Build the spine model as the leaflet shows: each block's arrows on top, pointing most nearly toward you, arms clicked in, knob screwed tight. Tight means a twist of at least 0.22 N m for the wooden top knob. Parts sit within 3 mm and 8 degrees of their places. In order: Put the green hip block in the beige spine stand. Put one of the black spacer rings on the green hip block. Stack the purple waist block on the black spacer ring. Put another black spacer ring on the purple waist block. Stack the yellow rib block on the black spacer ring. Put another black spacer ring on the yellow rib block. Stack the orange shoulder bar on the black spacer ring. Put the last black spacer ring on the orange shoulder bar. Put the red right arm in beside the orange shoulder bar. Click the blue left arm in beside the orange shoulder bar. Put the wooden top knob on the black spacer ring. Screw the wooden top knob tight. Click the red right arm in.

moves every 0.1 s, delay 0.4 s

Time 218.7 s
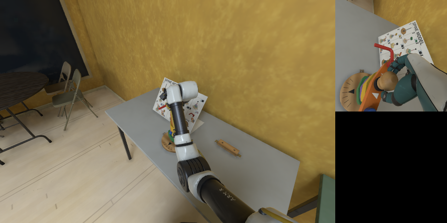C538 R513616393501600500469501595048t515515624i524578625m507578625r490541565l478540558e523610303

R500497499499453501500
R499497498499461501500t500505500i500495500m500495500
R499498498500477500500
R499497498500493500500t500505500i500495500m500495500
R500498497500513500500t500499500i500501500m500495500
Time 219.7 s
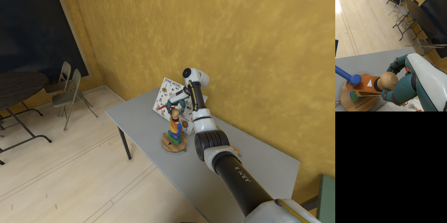C538 R513616392500600500402500517042t515518624i524575625m507574626r490540566l479539560e538591317

R499499499500554499500r500500497l501501498
R499499499500554499500m500489497r500500497l500500498
R500499498500554499500t502520496r500500497l500500498
R500499498500554499500
R499499498500554499500r499501498l500501498
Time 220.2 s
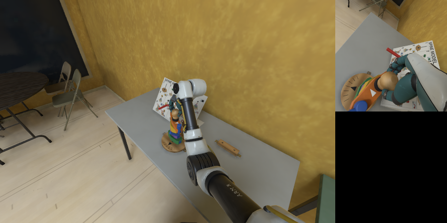C538 R513616392500600499451500587038t515520624i524573625m506573625r491540561l479539556e531608307

R499499499500553499500
R499499499500553499500
R499499499500553499500r500501499l500501499
R499498499500550499500
R500498499500544499500
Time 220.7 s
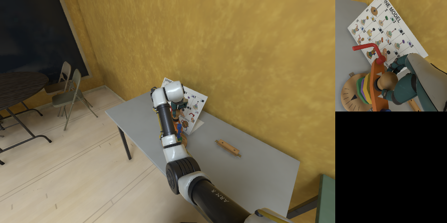C538 R513616392499600500542500591038t516520624i524573625m507573625r490540558l479540552e514607301

R500498499500538500500r500502499l500501499
R500498499500530500500
R500498499500524500500
R499498499500521500500
R500498498500515500500
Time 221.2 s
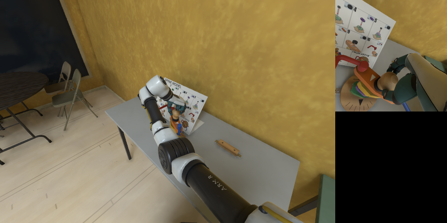C538 R513616392500600500596500529038t515520624i524573625m507573625r490541557l478541551e508591309

hold
hold
hold
R500499498t502513498i499494499m500494498
R500499498501498500500t500502500i500499500m500499500
